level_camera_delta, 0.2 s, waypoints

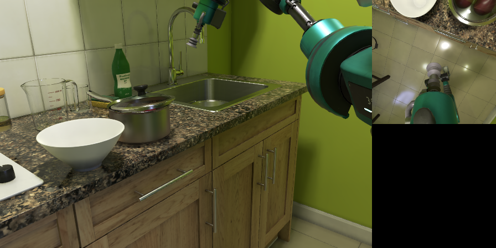R 9 61 697, -41 91 0, 12 5 99, 40. Camera 323, -1 32 95, 100 3 0

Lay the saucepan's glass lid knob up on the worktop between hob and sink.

R472510534502505515500
